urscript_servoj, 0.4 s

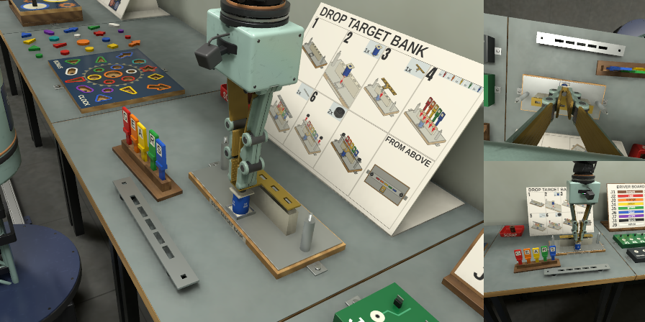R joints 61 42 98 0 40 -62, 414 -704 96, 0 0 -100, -1 100 0, 12. Torso joints 143. Base. Camera 81 -1218 506, 45 71 -54, 86 -51 6
servoj([1.0710, 0.7289, 1.7143, -0.0027, 0.7030, -1.0831])
rq_move(238)
set_torso([0.143])
set_base([0.000, 0.000, 0.0000])

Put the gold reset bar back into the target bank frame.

servoj([1.0715, 0.7390, 1.7220, -0.0013, 0.6805, -1.0847])
rq_move(254)
